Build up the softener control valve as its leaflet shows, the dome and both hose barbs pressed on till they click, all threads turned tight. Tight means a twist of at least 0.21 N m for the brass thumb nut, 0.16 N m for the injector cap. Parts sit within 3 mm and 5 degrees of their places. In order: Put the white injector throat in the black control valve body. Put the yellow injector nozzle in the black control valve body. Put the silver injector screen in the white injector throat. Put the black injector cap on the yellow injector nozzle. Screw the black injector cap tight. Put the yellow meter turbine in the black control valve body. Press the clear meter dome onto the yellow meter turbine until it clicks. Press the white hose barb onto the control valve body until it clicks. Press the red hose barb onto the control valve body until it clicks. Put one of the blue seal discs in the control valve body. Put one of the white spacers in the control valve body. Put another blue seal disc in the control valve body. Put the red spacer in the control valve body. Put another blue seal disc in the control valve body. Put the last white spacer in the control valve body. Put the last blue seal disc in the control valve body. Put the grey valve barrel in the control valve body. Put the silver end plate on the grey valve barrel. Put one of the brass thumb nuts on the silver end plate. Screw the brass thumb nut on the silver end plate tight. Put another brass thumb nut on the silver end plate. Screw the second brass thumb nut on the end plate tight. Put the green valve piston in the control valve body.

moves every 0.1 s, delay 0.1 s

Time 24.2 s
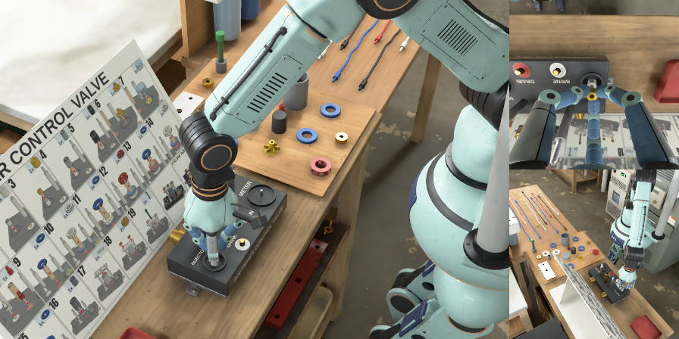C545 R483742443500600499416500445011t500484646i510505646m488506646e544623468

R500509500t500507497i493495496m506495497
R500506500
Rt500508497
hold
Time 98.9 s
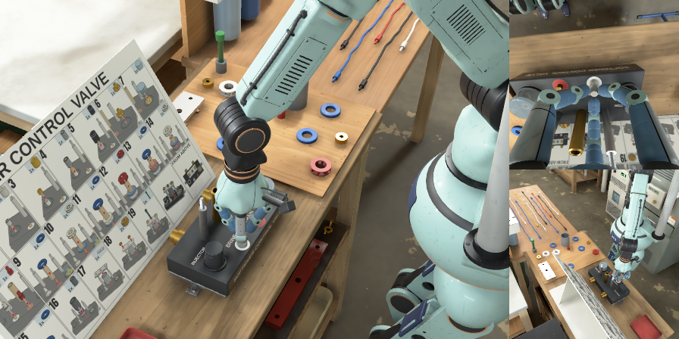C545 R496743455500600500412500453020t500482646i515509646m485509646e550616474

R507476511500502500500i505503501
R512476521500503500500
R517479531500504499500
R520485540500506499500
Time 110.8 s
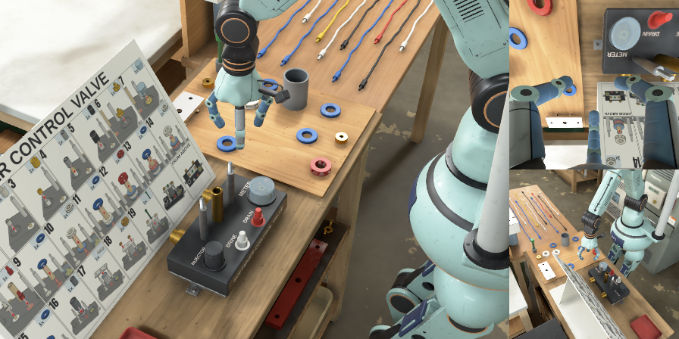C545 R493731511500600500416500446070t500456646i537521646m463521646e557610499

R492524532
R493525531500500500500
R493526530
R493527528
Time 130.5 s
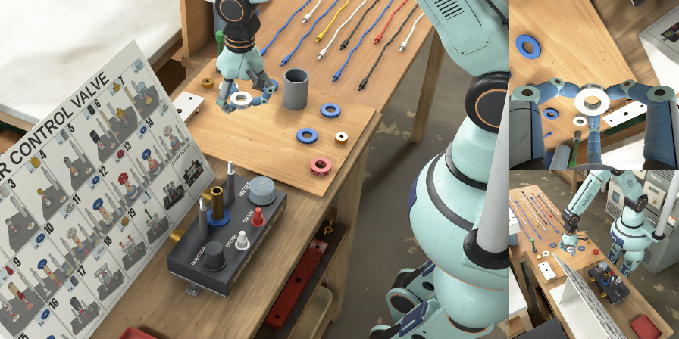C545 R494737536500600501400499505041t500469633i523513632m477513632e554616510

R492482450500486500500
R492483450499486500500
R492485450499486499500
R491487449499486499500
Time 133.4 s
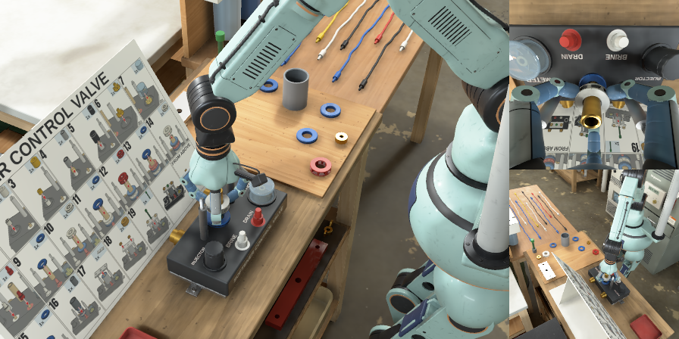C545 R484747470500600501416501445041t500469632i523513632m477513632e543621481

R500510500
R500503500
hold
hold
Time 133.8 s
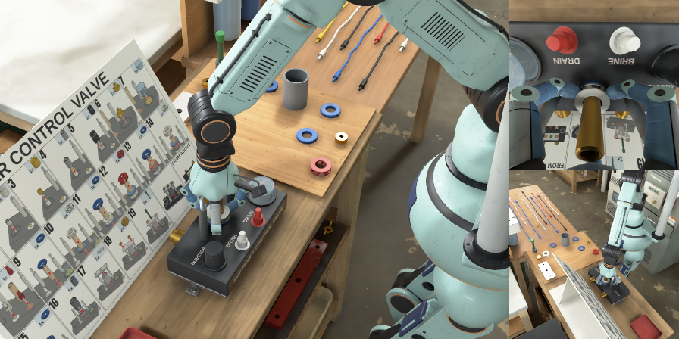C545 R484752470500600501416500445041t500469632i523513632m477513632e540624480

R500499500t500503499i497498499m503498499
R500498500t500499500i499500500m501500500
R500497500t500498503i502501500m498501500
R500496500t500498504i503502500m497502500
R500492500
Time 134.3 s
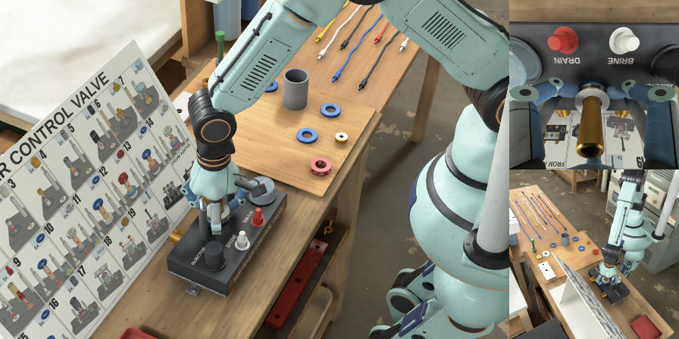C545 R484751470500600501416500445044t500467634i524514633m475514633e541624480

R501488500
R501490500t500500498i503502502m497502502
R500496500t500500498
Rt500500499
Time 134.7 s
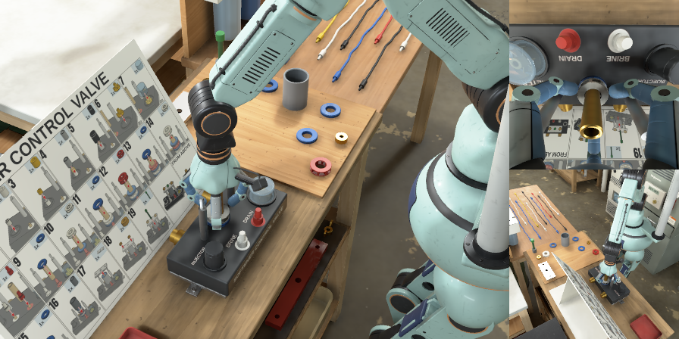C545 R484747470500600501416500445048t500467636i527516633m473516633e543622481

hold
R500498500t500498503i505503507m495503507
R500490500t500492511i509505512m491505512
R500480500t500490511
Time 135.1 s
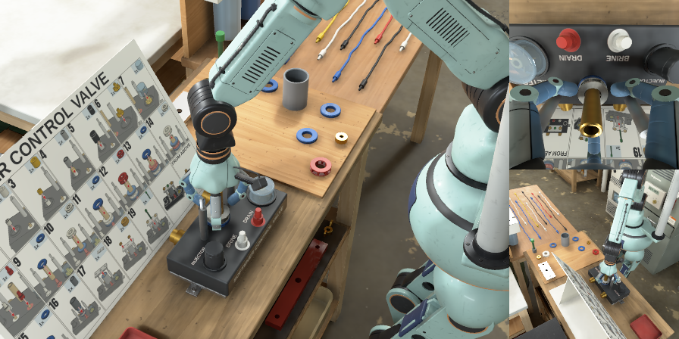C545 R484747470500600501416500445053t500466635i530518636m470517636e543622481

R500469500
R501462501
R503463505
R507470511
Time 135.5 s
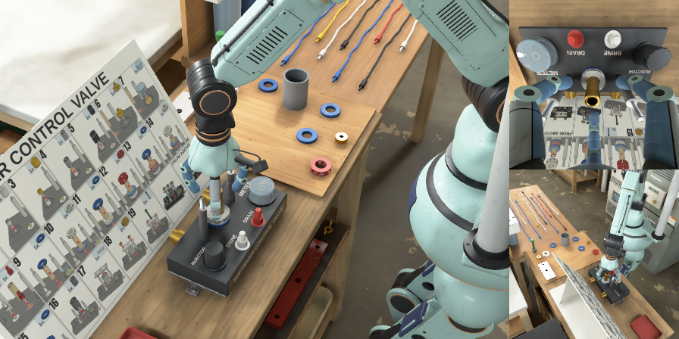C545 R484735470500600501416500445071t500457646i538522646m462522646e549616482

R513479520
R519486528
R525494536
R528501540
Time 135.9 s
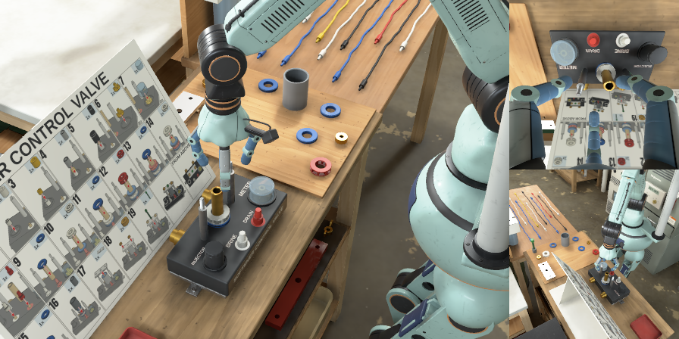C545 R489725479500600500416500445072t500456646i538522646m462522646e558609486

R528506542
R527509541
R528512541
R528514541
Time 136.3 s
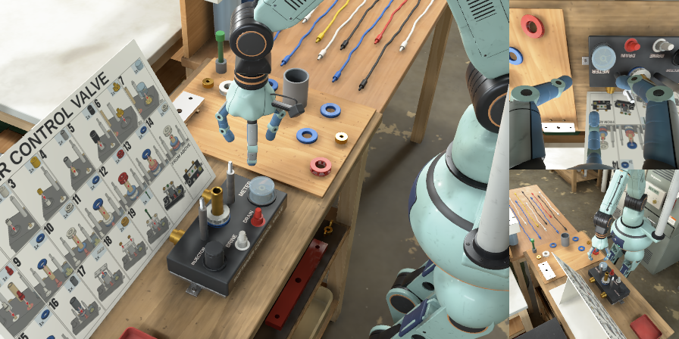C545 R501727496500600500416500445072t500456646i538522646m462522646e565605493

R528516541
R527517539
R526519539
R526521539500500500500
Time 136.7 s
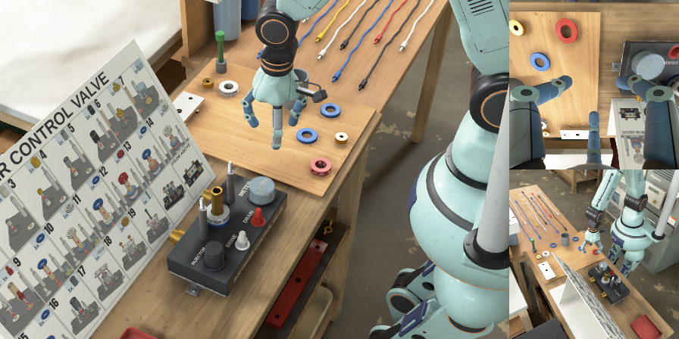C545 R515734516500600500416500445071t500456646i538522646m462522646e568605502

R526522538
R526524537
R523527534
R520528530
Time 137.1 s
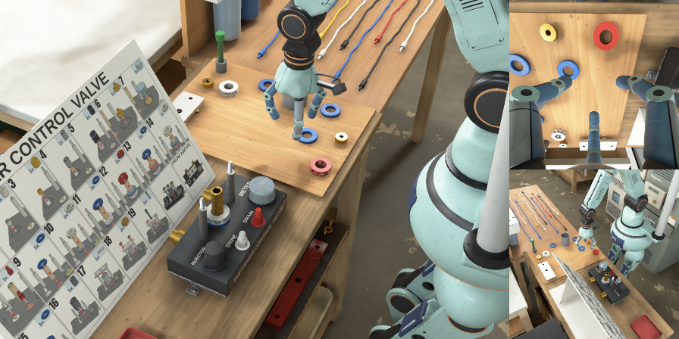C545 R525743531500600499416499445071t500456646i538522646m462522646e566607509

R515525522
R508519512
R503510504
hold
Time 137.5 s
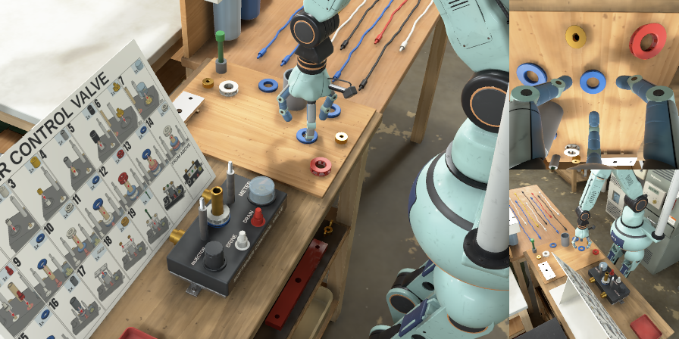C545 R531754541500600499416499445071t500456646i538522646m462522646e562613518

R500500500
hold
R500502500t500504495i496497494m504498494
R501509499t500505494
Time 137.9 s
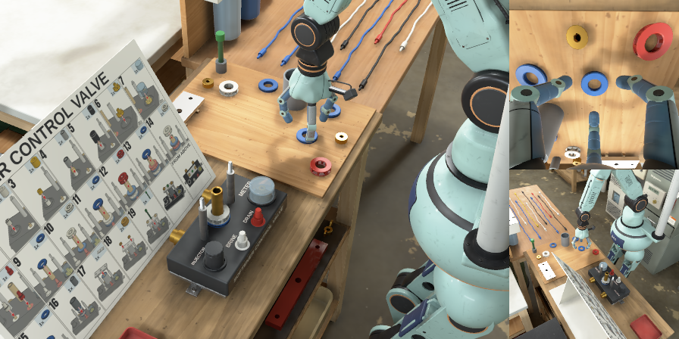C545 R531755541500600500416500445071t500456646i538522646m462522646e561613519

R501517498t500505494i496498494m504498494
R501520499t500505494i497498494m504498494
R500518500t500504495i496498494m504498494
R500513500i496498494m504498494
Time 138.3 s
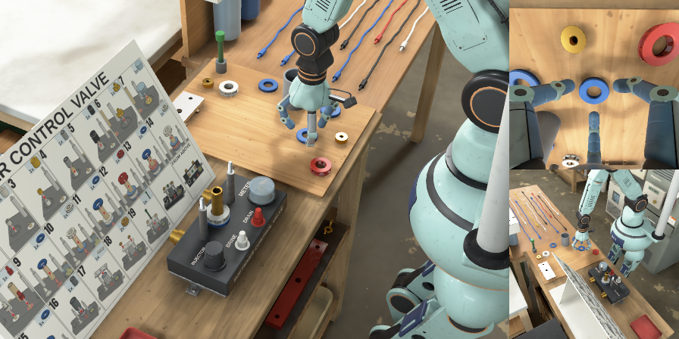C545 R532762540500600500416500445057t500464638i532518638m469518638e556618522

R500510500i496498496m504498496
Rt500501499i496498498m504497498
R499505499t500502499i496497499m504497499
R499504499500500501500t500504499
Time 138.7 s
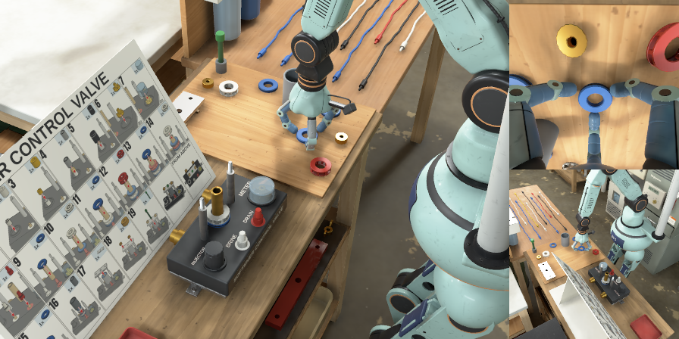C545 R532764541500600500416500445050t500465634i527516633m473516633e555620523

R499503499t500505499i495497499m505497499
Rt500501501i498499500m505498500
Rt500501501i497499499m503499499
R500498500t500504500i494497497m506497497
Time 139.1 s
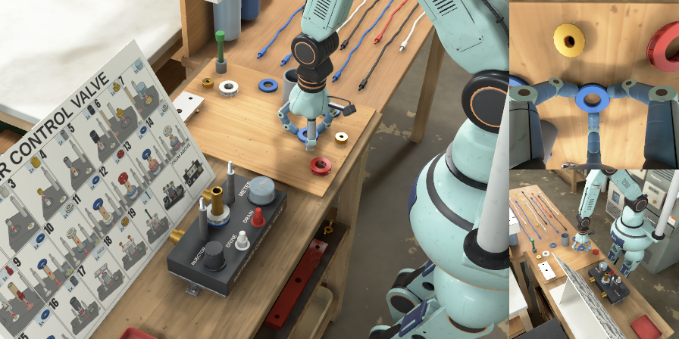C545 R532765540500600500416500445044t500468633i525514633m475514633e555620523

R500494500t500506499i491495495m509496495
R500487500
R500483500t500506498i492496496m508496496
R500486499i492496497
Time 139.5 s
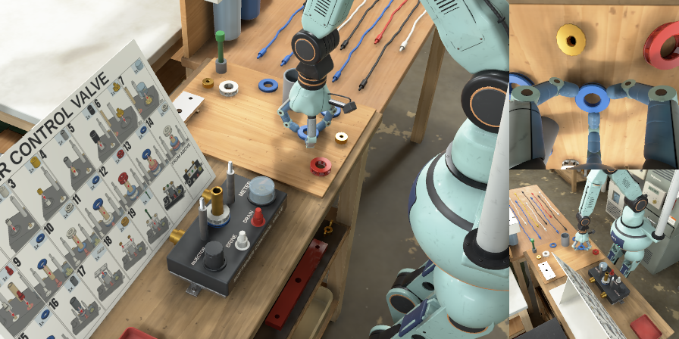C545 R532762541499600500416500445042t500468634i524513632m476513632e557618521

R499489498
R495483493
R489474486
R484470476
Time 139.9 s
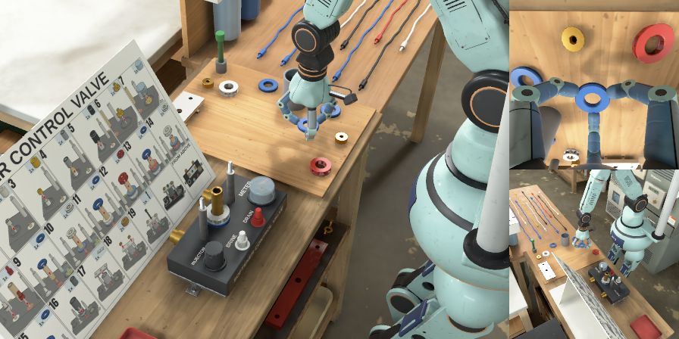C545 R531755539499600500416500445042t500468634i524514632m476513632e561613518

R479470468
R475472464
R474475463
R474477463
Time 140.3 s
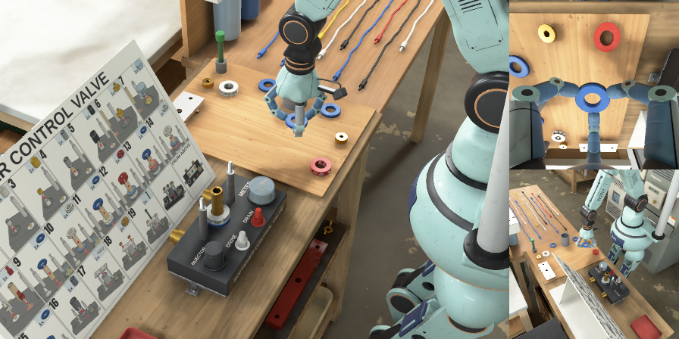C545 R522742526499600501416500445042t500468634i524514632m476513632e566607506

R473478461
R472479460
R472481461
R472483461
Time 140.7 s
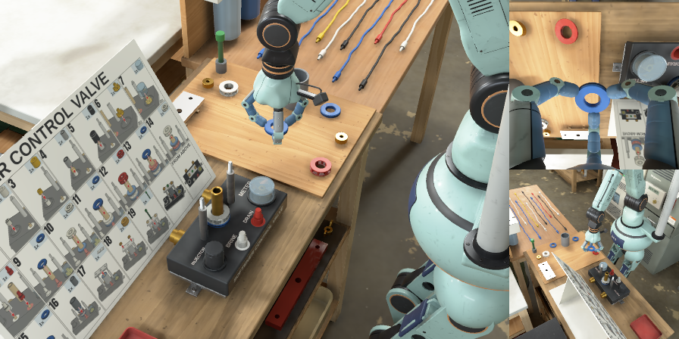C545 R509731508500600501416500445042t500468634i524514632m476513632e567604496

R472485459t500506497m507496497
R471487458499500500500
R471489459
R471494459
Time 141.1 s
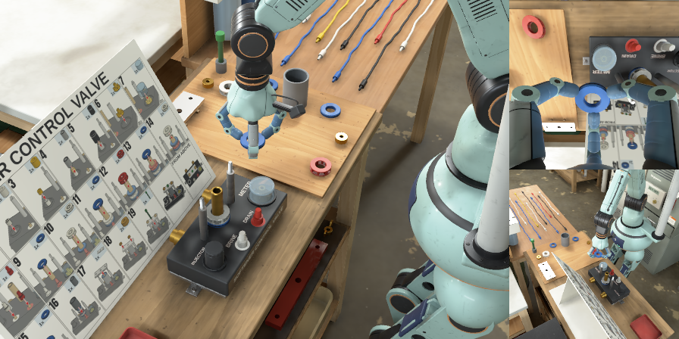C545 R497725490500600501416500446042t500469633i524514632m476514632e562606489

R472499460
R477506467
R482513474
R488518484
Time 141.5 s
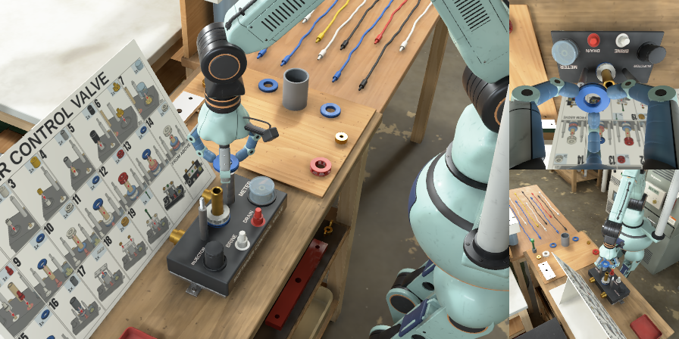C545 R486726474500600501416501446042t500469633i524514632m476514632e554612483

R494518492
R498511497
hold
hold
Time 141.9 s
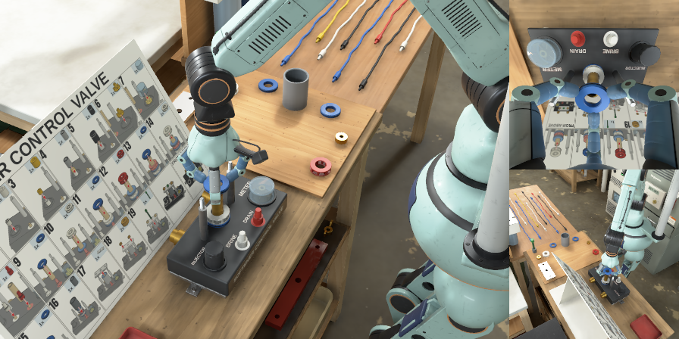C545 R484732470500600500416500446042t500469633i524514632m476514632e551614482

hold
hold
R500504501
R500507502
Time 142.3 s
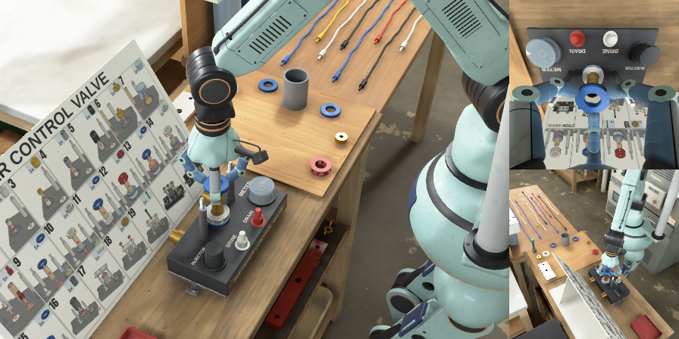C545 R484732470500600500416500445042t500469633i524514632m476514632e551614482

R500507501
R500505500
R500506500
R500508500
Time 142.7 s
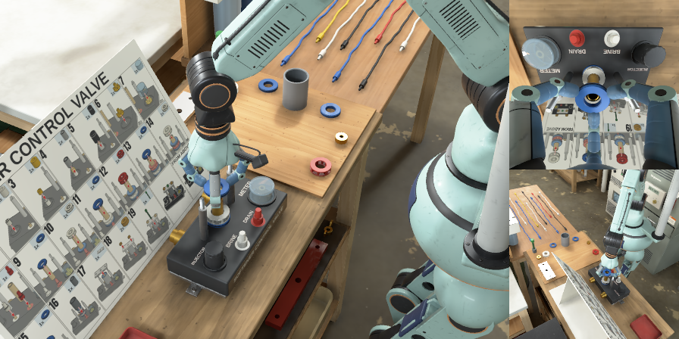C545 R484735471500600500416500445042t500469633i524514632m476514632e549616482

R500512500
R500516500
R500522500
R500525500t500506497i493495498m507496498
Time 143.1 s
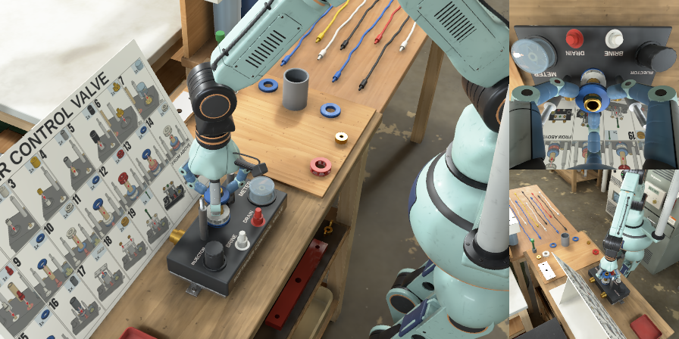C545 R484740471500600500416500445042t500469633i524514632m476514632e547618482

R500521500
R500515500
R501508501
hold
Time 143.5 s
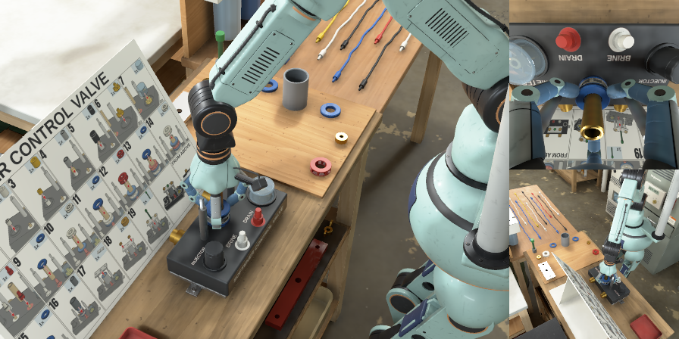C545 R484749471500600500416500445042t500469633i524514633m476514633e542622481

R500501500
hold
Rt500504498i494496497m505496497
R500500500t500502499i498499499m502499499
R500498500t500499501i501501500m499501500
R500495500t500497504i503502500m497502500
R500492500t500495507i504502501m496502501
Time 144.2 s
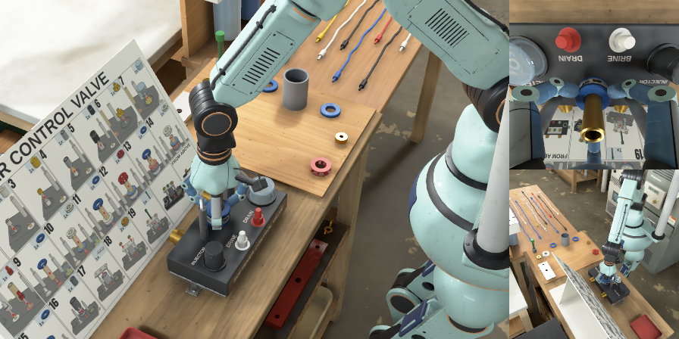C545 R484748471500600500416500445043t500469633i525515633m475514633e542622481

R500489500t500486513i512507512m488506512
R500485500t500491509m489506512
R500479500t500495504i508504509
R500473500t500499501m498501503
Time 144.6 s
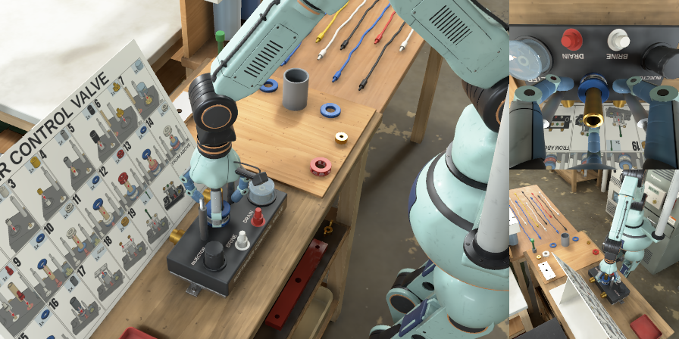C545 R484742471499600500416500445070t500456645i537521644m464521644e546618482

R502466502t500501499
R506461505i499500500m501500500
R512464510
R518472515
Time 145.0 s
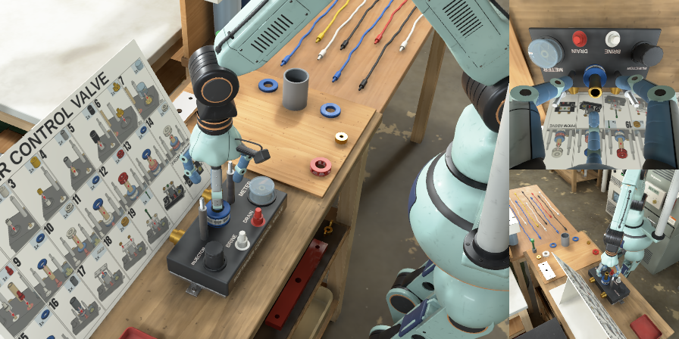C545 R485729472499600500416499445070t500458645i537521645m463521645e553613483

R524483520
R530492525500500499500
R536502530
R540510533
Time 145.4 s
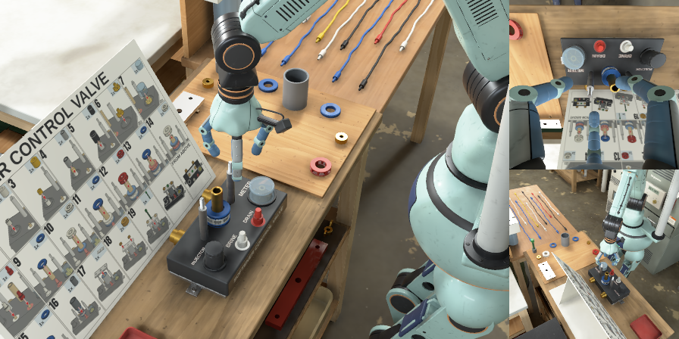C545 R497721482499600500416499445069t500458644i537522645m463521645e567604489

R540517532
R538521531
R537524531
R536527530
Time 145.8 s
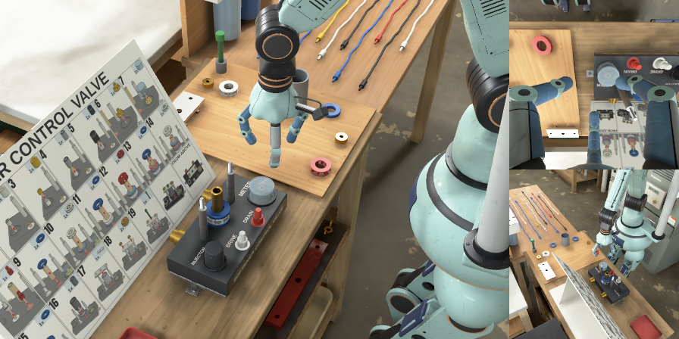C545 R514729496500600500416499445069t500458644i537522645m463521645e572601494

R536530529
R535532528
R532533526
R529532524
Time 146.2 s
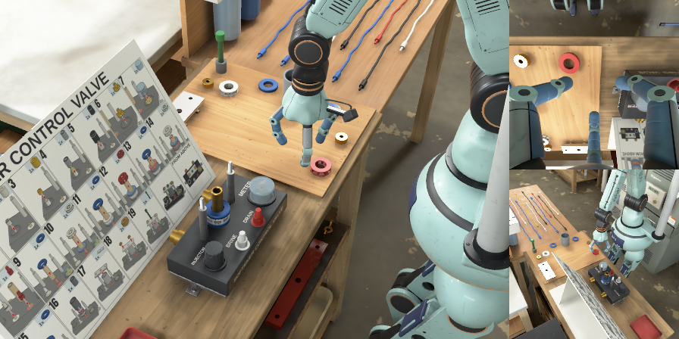C545 R528741507500600499416499445069t500458644i537522645m463521645e571603498

R521528518
R513521511
R506512504
R502504501
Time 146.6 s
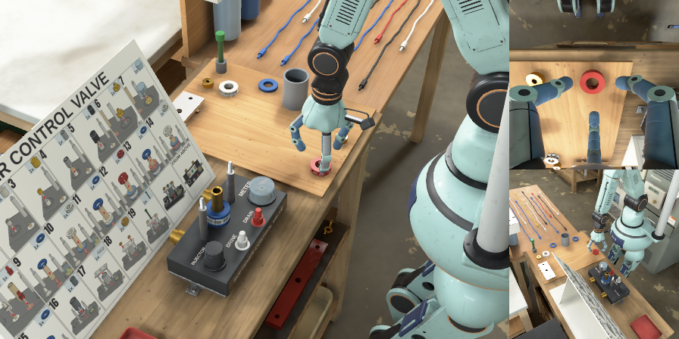C545 R537753515500600499416500445069t500458644i537522645m463521645e564608505

hold
hold
R499509500t500503497i496497494m504497494
R498518500t500505494
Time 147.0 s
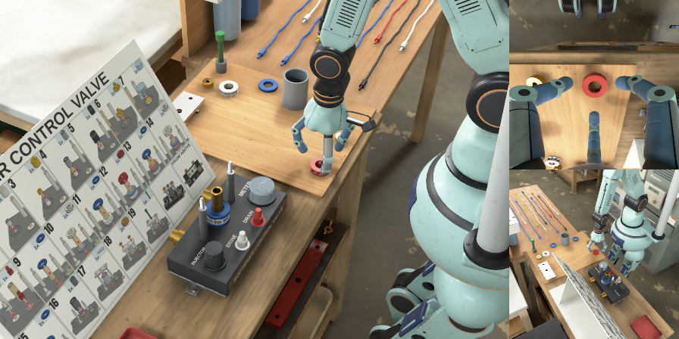C545 R538754515500600500416500445069t500458644i537522645m463521645e563608506

R498520500t500505494i496498494m504498494
R499517500t500505494i496498494m504498494
R501514499i496498494m504498494
R501510499i496498495m504498495
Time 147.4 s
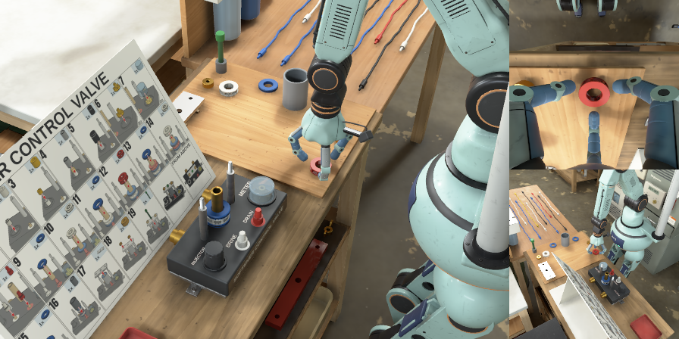C545 R537762515500600500416500445055t500464637i530518637m470518637e554615509

R500505500t500501498i496498497m504498497
R500502500t500502498i496498499m504498499
Rt500503497i496498499
R500501500t500504498i495497499m505497499
